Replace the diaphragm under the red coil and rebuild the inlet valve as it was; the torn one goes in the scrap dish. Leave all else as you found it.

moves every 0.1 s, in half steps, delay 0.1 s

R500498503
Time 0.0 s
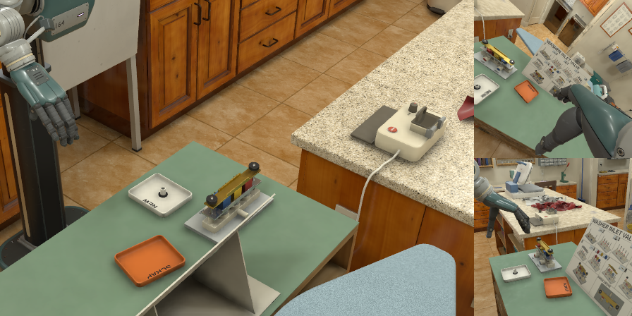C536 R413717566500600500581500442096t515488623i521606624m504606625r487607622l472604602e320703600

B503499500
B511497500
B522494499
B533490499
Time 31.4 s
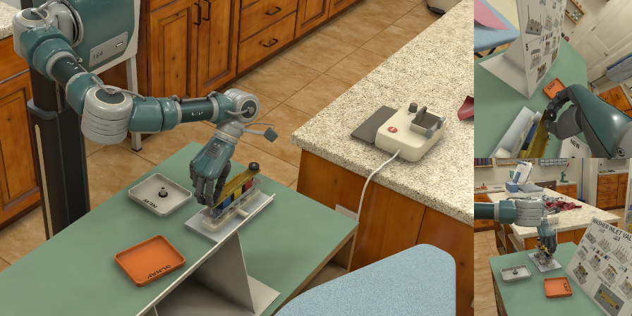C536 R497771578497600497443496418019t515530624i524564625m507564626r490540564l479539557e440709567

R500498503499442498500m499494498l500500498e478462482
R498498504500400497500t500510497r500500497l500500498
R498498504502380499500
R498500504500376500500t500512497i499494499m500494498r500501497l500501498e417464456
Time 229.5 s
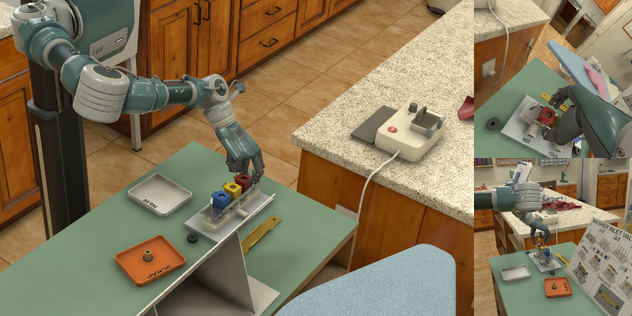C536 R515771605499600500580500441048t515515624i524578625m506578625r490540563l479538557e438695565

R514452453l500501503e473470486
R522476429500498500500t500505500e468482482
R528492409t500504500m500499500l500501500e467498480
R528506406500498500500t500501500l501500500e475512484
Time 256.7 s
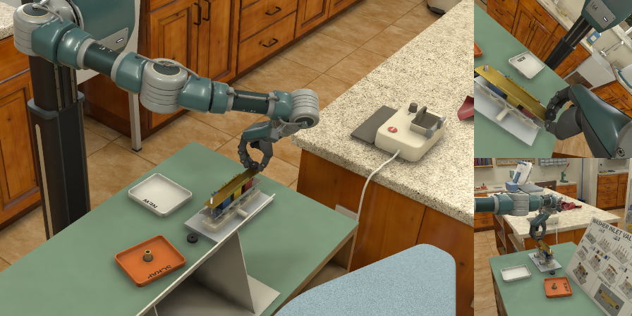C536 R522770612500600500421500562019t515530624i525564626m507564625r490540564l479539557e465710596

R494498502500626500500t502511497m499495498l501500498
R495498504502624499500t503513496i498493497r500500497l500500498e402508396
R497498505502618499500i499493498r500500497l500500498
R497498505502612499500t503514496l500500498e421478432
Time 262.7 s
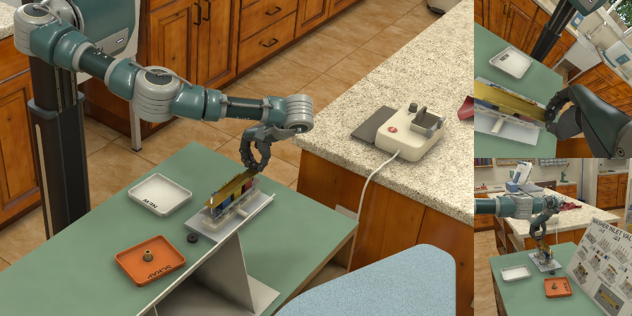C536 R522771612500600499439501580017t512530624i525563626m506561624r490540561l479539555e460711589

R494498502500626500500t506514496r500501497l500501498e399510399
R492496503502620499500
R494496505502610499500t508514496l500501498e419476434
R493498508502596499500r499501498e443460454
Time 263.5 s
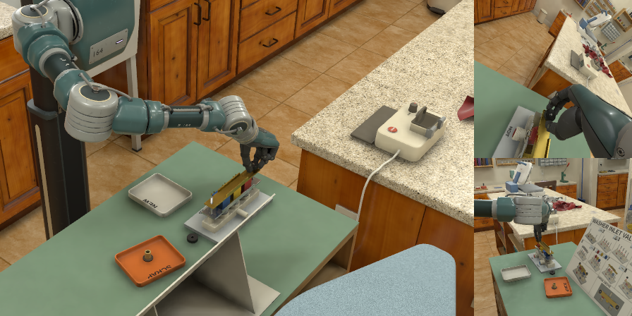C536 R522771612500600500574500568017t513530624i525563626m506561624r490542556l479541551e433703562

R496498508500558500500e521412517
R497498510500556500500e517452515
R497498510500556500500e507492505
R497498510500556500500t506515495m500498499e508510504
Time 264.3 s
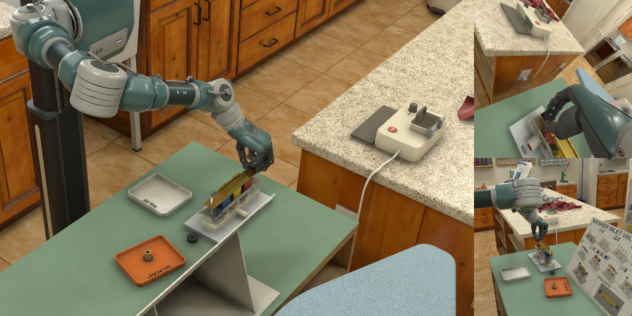C536 R521771611499600500598501480017t514530624i523564626m506561624r490543556l478542550e438692565

R505498509500622500500e576524567
R506498508498624501500e578528576
R506498508497624500500e571538579
R507498505497626500500e559542578
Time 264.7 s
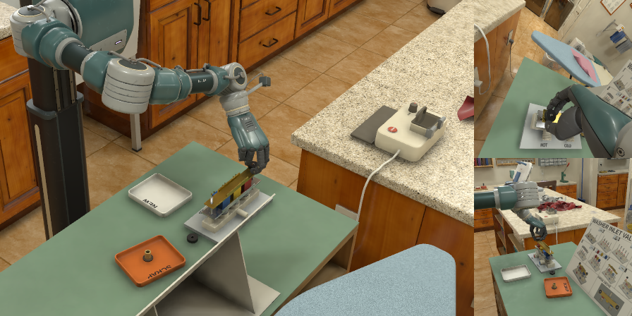C536 R521771612499600501549501413017t513529624i523563626m505561624r490543556l478542550e453697578

R507496505497626500500t504508498i499495498m500499500e551554577
R507498502497624500500t501500500i500499500m500499500e540560573
R505498503t500499500i500501500m500500499
R502496503500476500500t501498500i500501500m500501499e498480491
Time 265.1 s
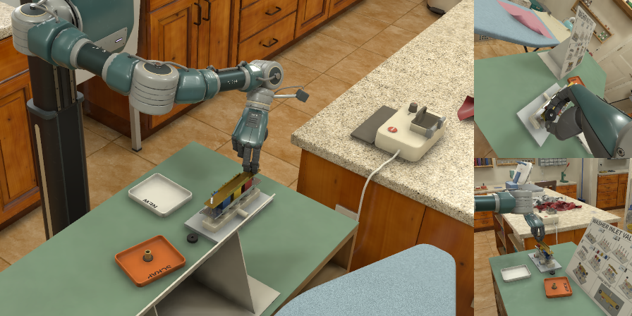C536 R522771612500600500463500407019t512530624i523564626m505562625r490543556l478542550e463708593

R501496504502404499500t501497500i500502500m500501499e477446452
R498494504500378497500t501496500i500502499m500500499
R497496505500374497500i500503500m500502500
R495498504500376500500t500498500
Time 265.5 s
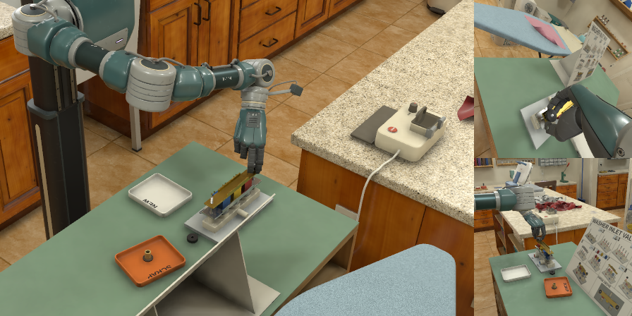C536 R522770613500600500507500400025t513526624i523566626m505566625r490543556l478542550e459701586

R497496502500376500500m500501500
R497498502502376499500i500501500e422478427
R497498502502382499500t501500500i500501499m501501500r500499502l500499503
R497498502502392499500r500498506l501497504e438482454
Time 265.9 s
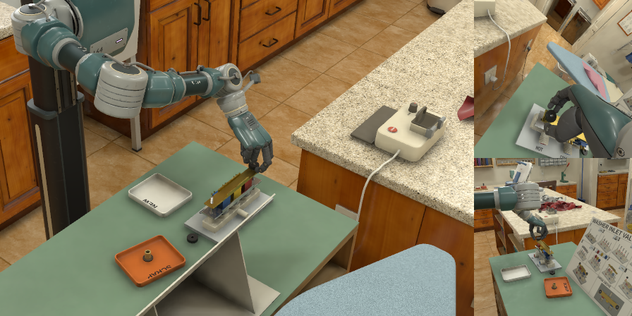C536 R522770613499600500582501443028t514525624i523568626m505567625r490543556l478542550e445696570

R498500504502400499500m501501501r500498504l501498506
R500498503502418499500l500500504e472474484
R501498502502434499500r500498503l500500503
R500498500502444499500r500499504
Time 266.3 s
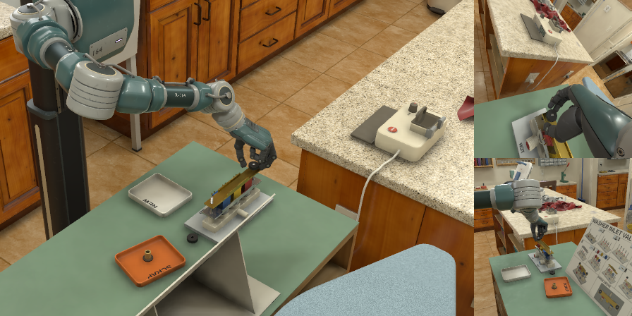C536 R521770613499600499599501512029t514525624i523569625m506568625r490541560l479539556e435691563

R500498500502446499500
R502498499502444499500r500500502l501500502e490538490
R501500502500440500500r500500502
R500502503500438500500e495602497
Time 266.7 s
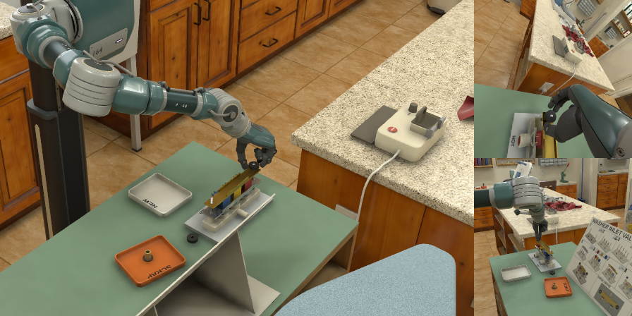C536 R522770612500600500587500550029t514525624i523569625m506568625r490540564l479539558e434692562

R500498503502436499500m500501500l500500501e499608506
R497502500500426500500
R498500501499412498500
R501502504499398498500
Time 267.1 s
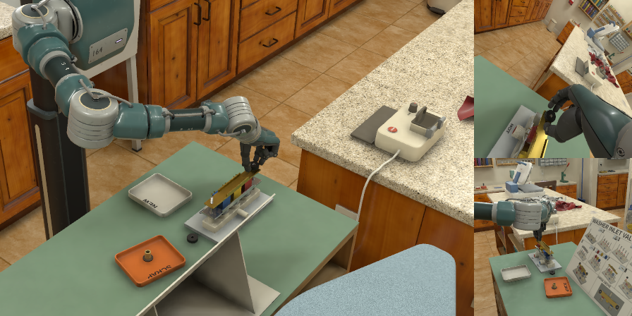C536 R522770612500600500554500584029t514525624i523569625m506569626r490540566l479539560e434710564

R502502503500386500500
R501502502500378500500
R500500503498376501500e604484612
R500500503497376500500t501503500i500497500m500496499
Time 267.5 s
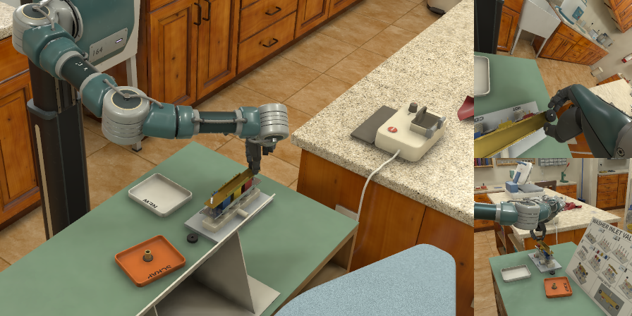C536 R522771612501600501478499598030t514525624i523569625m506569626r490540566l479539560e451714578

R501498504497374500500t501504500i500492500m500495499
R500498503497390500500i500496500m500495500
R498496501496434501500t500503500i500496500m500496500
Rt500498500i500501500m500496500
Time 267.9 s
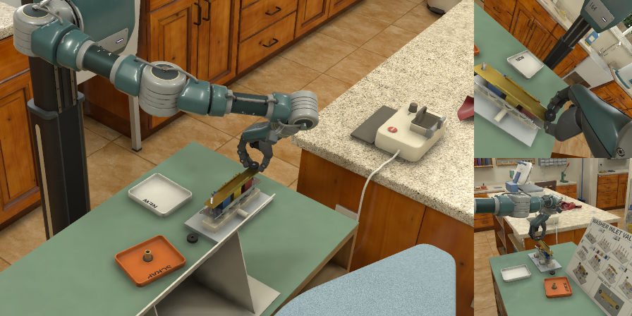C536 R522771613500600502412499547022t515527624i523565625m506565625r490540566l479539560e466711600

Rt500503499i500497499m500500499
Rt500508498i500495499m500498499r500501498l500500498
R499500498497514500500t501514497i499492498m500495498r500500497l501500497
R497500500499558498500m500494498e478504456
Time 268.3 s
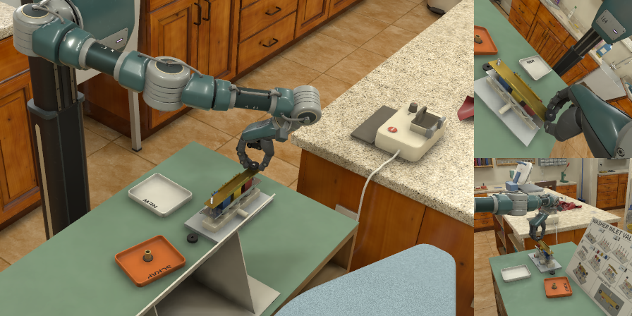C536 R522771613500600501407499538021t515529624i524565625m506564625r490540565l479539559e468710603

R496500501499602498500i499491497m500493497r500500497l501501497
R493500501500622500500r500500497e428514386
R493500501500626500500t503512497m500494498l500500498
R494498502500626500500i498493498r500500497l500500498
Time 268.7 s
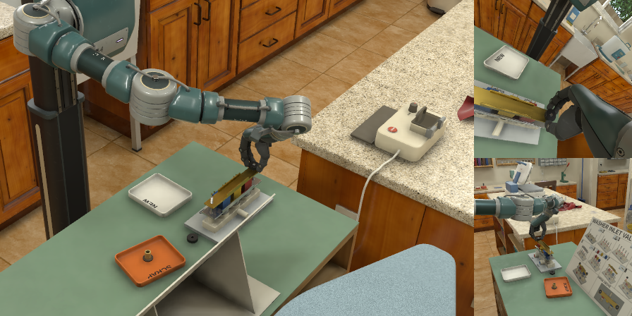C536 R522771612500600499445501583018t513530624i524563625m506562624r490540561l479540556e459712587

R494498502502624499500e401508405
R495498504502616499500t506513497r500501497l500501498
R494498505502608499500e423472438
R495498507502592499500e445460457
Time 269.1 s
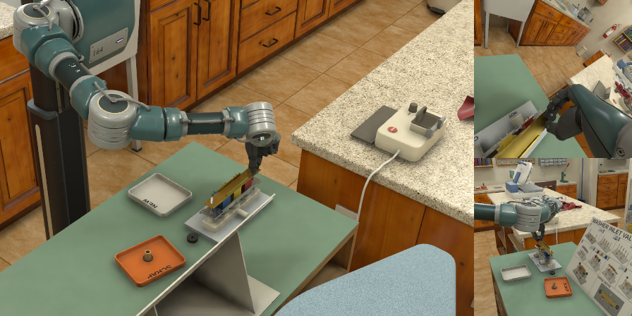C536 R522771612500600499529501596018t513530624i524564625m506563625r490540559l479540553e440713568

R495498507502576499500i499492498r499501499l500501498e466460473
R496498508502566499500e479458483
R495498509502564499500e494446492
R495500509500564500500r500501499
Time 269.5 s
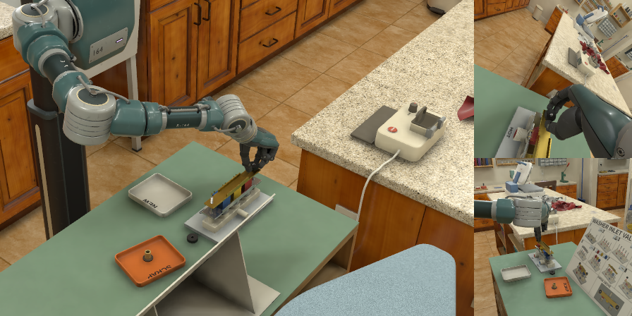C536 R522771612500600499577500564018t514530624i524564625m506563625r490542557l478541551e432704561

R495500509501564502500
R496500511500562500500
R496500511500566500500
R497500510500580500500t506512496m499493497r500501499
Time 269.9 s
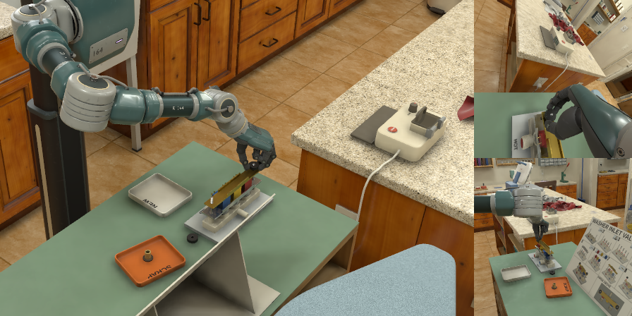C536 R522771612500600500597500523018t514530624i524564625m506563625r490542556l478541551e432698561

R497500510500594500500e542520528
R500500510498606501500e562516543
R502498509498616501500e573524557
R502498509498622501500e577532569
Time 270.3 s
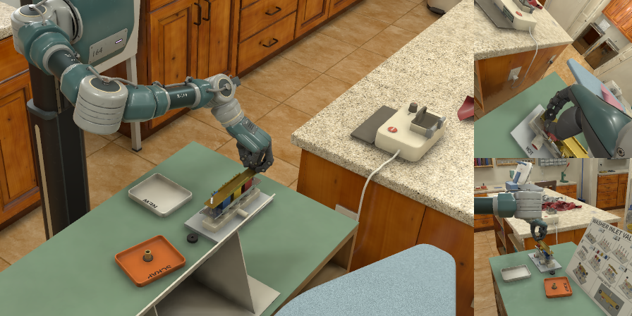C536 R522771612500600500591500459018t516530624i524564625m505563625r490543556l478541551e440702566

R502498509497626500500e577532577
R503498508497626500500e574530584
R502500506498624501500m501495499e571502587
R502498503498624501500t502506499i499496499m500498499e561492584
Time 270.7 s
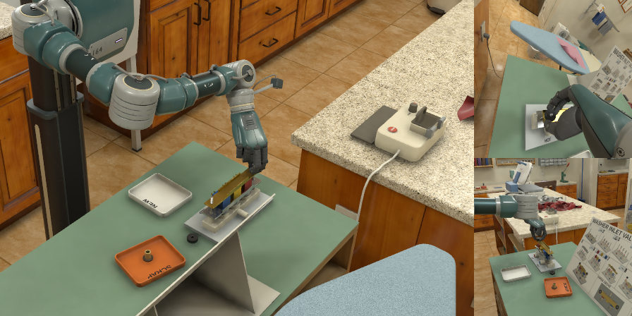C536 R522771612500600501526501403018t516530624i524564625m505562624r490543556l478541551e455708581

R502498503498624501500t500499500i500501500m499500500
R502498503498564501500m499501499e522508541
R499498506498466501500t500498500i500502500m500501499
R497496505499398498500t500497500i500502500m500501499e473460447
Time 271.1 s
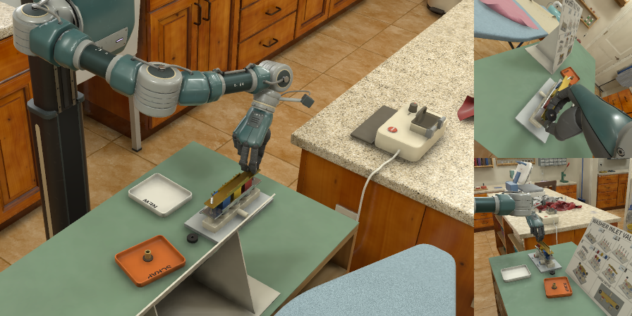C536 R522771612500600500454500411021t515529624i524565625m505564625r490543556l478541551e464709594

R495494504502378499500i500503500m501501500
R497494502502376499500e446454425
R500496503500376500500
R498498504500378500500e429466426
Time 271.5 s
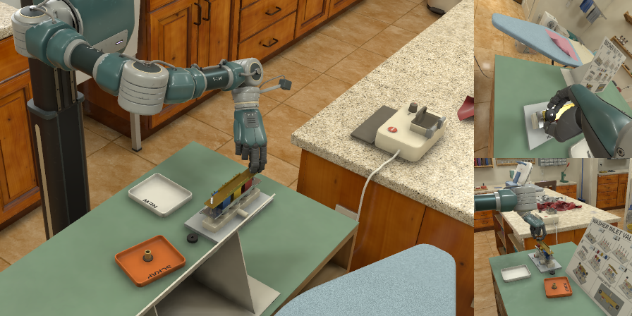C536 R522770613500600500531500405026t515526624i524568626m505567625r490543556l478541551e456700581

R495500504502378499500
R497498502502380499500e425482437
R497498502502386499500
R498500504502398499500m499499499e460462475
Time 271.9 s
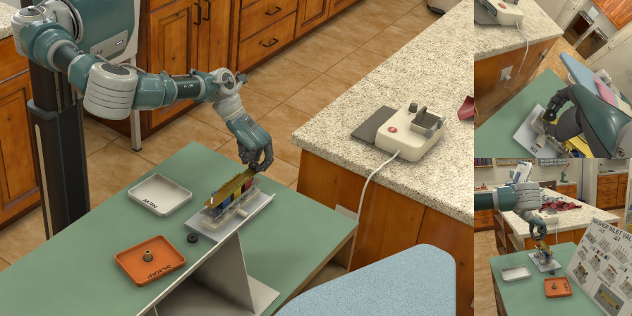C536 R521770613499600499593500464027t515526624i524568626m506567625r490543556l478541551e441694567

R501502504502420499500
R502498503502440499500
R501498502503448500500m500498499
R499500498502448499500
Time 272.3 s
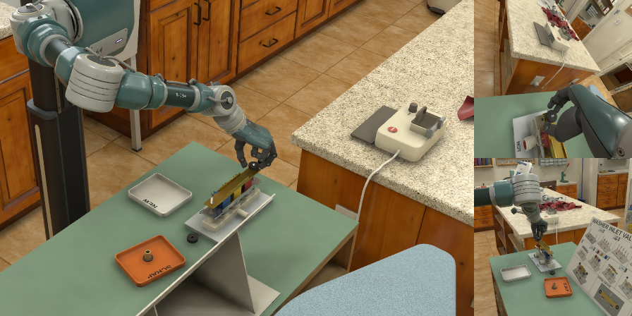C536 R521770613500600499597500524027t515526624i524568626m505567624r490543556l478541551e435688564

R500500500500444500500e491548489
R498500501500442500500m501500501e488586484
R500500503502440499500m501501501r500500501e488604492
R498500501500438497500r500499502l500499501e501596504
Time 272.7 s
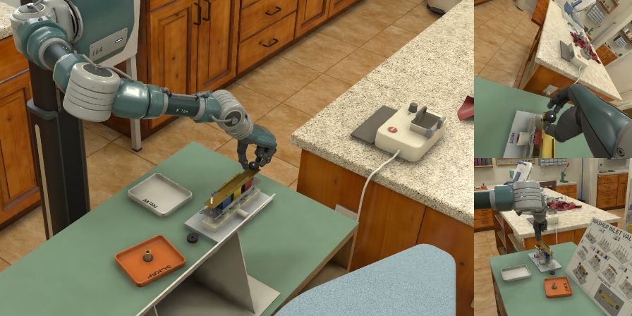C536 R521770613500600500580501560026t515526624i524568626m505566624r490543556l478541551e434695562

R498500501499426498500m500501500l501498502e520588522
R500500503498408501500t500499500m500502500r500497504l501498505
R501502502498394501500r500498506
R502502503500384500500r500500504
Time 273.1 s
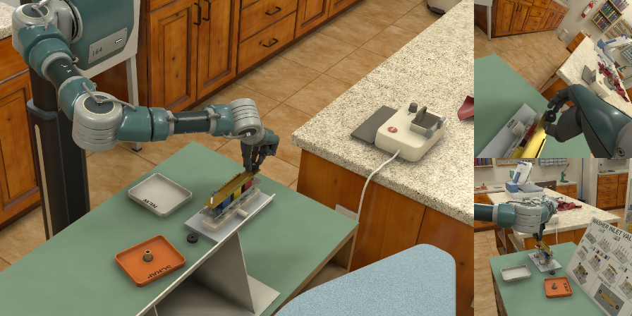C536 R521770612500600500538500592027t515526624i524568626m506567625r490541558l479539553e437713566

R501502502500378500500m501501501r500500502l500500502e599494595
R500500503499374498500r500500502l500500502
R501498502497374500500t500503501i500495500m501497501r500499504l500500504
R500500503497376500500i500494500m500495500
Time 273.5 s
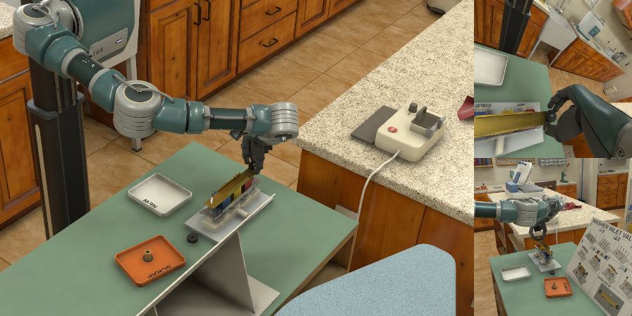C536 R522771612501600501455499589029t515525624i524568626m506569625r490540563l479539557e456713584

R500498503496394501500t500504501i500494500m500494500e559478604
R500496500496440501500t500501500i500497500
R499496498496480501500t500506498i499497499m500498499r500500499l500500499
Rt500511497i499495498m500497498r500500497l501500497
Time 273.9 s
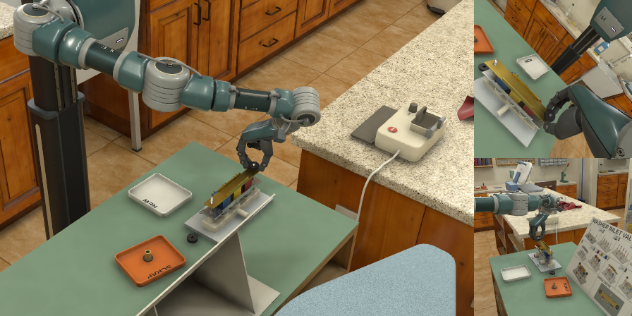C536 R522771613500600502408499539022t515527625i524564626m507563626r490540566l479539560e467710602

Rt500507498i499497499m500499499
Rt501507498i499496499m500498499r500500497
R497498500499502498500t501508498i499495499m500497499r500500497l500500497
R497498500499540498500i499494498r500500497
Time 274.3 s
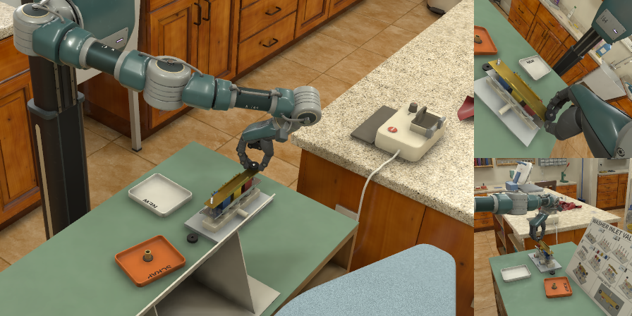C536 R522771613499600501408499538020t515529624i524564626m506563625r490540563l479539557e468710603

R496498498499588498500t501509498i499493498m500495498r500500497
R496498498500616500500t502510498r500500497l501501498e439516398
R494498499500624500500t503511497i499492498l501501498
R496498501500626500500t503513497m499494498r500501498l500501498
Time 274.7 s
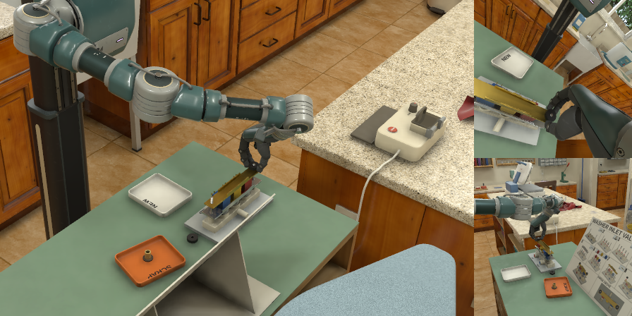C536 R522771612500600500438500578019t514529624i524563625m507563625r491540560l479539554e461712590

R496498501500626500500i499492498m499493498l500501498e399510399
R494498502502618499500t504513497r499501499
R495496504502610499500r499501499l500501499e422480434
R497498505502598499500i498491497m500493497
